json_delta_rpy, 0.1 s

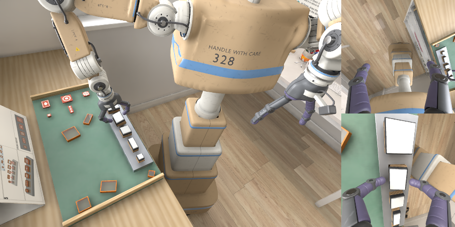R 69 -428 58, -11 25 -96, -42 87 27, 50, tips 0 -35 137, 0 31 135. L 345 36 386, 0 0 -100, 0 -100 0, 126, tips 0 75 146, 0 -74 147. Base. Camera 670 -359 767, -66 17 -74, 10 98 15

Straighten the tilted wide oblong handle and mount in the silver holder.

{"right": {"grip": 0.32, "thumb": {"thumb_x": 0.0, "thumb_y": 5.9, "thumb_z": 0.5}, "index": {"index_x": 0.0, "index_y": -9.2, "index_z": 1.0}}}
